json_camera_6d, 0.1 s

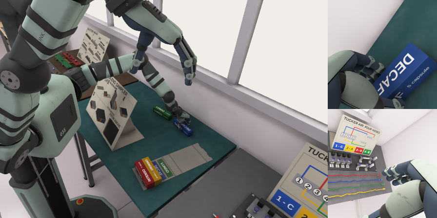R -5 -67 376, -6 81 59, 99 13 -8, 81, tips 13 -10 103, 18 89 104, 3 90 105, -11 90 102. L 116 101 1239, -5 81 58, -81 30 -50, 41, tips 13 -11 105, 18 -65 105, 4 -64 105, -11 -65 102. Base. Camera 1689, 6 -81 -59
{"right": {"position": [-0.005, -0.067, 0.376], "rotation": [0.140, -0.574, 0.807, 0.988, 0.129, -0.080], "gripper": 0.081, "thumb": [0.013, -0.010, 0.103], "index": [0.018, 0.089, 0.104], "middle": [0.003, 0.090, 0.105], "ring": [-0.011, 0.090, 0.102]}, "left": {"position": [0.116, 0.101, 1.239], "rotation": [0.581, 0.500, -0.643, -0.812, 0.303, -0.498], "gripper": 0.041, "thumb": [0.013, -0.011, 0.105], "index": [0.018, -0.065, 0.105], "middle": [0.004, -0.064, 0.105], "ring": [-0.011, -0.065, 0.102]}, "base": [0.000, 0.000, 0.000]}

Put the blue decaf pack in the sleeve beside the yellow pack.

{"right": {"position": [-0.006, -0.067, 0.376], "rotation": [0.140, -0.574, 0.806, 0.988, 0.128, -0.080], "gripper": 0.081, "thumb": [0.013, -0.010, 0.103], "index": [0.018, 0.089, 0.104], "middle": [0.003, 0.090, 0.105], "ring": [-0.011, 0.090, 0.102]}, "left": {"position": [0.116, 0.103, 1.241], "rotation": [0.580, 0.499, -0.644, -0.813, 0.303, -0.498], "gripper": 0.034, "thumb": [0.013, -0.014, 0.105], "index": [0.018, -0.060, 0.105], "middle": [0.004, -0.059, 0.105], "ring": [-0.011, -0.060, 0.102]}, "base": [0.000, 0.000, 0.000]}
